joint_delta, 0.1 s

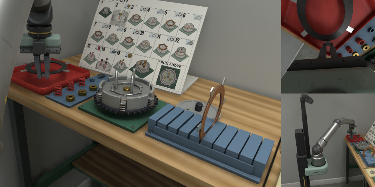R joints -36 50 13 61 -11 70 3, 529 448 40, 0 0 -100, 71 -71 0, 12. Torso joints 441. Camera 23 -223 372, 77 48 -43, 55 -83 7

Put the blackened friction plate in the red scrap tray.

R501501500508500490500488
